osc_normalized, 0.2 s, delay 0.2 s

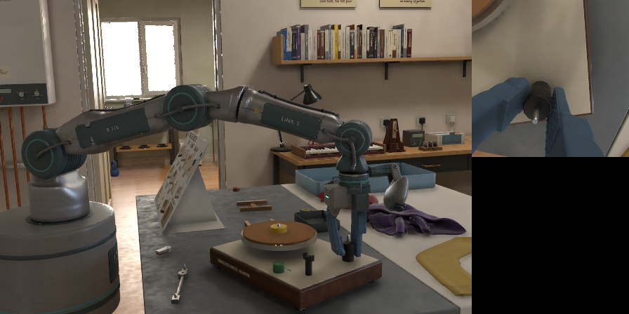R 711 -359 75, 1 0 -100, 100 2 1, 24. Base. Camera 294 -1330 460, 16 97 -16, 99 -17 -3

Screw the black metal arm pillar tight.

[-0.017, -0.024, 0.001, 0.002, -0.005, -0.645, 1.00, 0.000, 0.000, 0.000]
